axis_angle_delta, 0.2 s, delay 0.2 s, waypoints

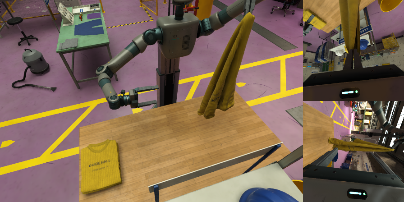R 532 -333 499, 1 100 -8, 6 8 100, 128. L 589 91 926, 66 -38 -65, 46 89 -5, 5. Base. Camera 1207 -523 1248, -64 15 -75, 28 96 -4

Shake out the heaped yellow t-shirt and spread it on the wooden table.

right position: 0.0 1.2 -0.1; rotation: 0.15 0.94 -0.32 17.3
left position: 2.4 -1.0 -0.9; rotation: -0.48 0.57 0.67 16.2; gripper: 0.0
base: 0.1 0.0 0.0
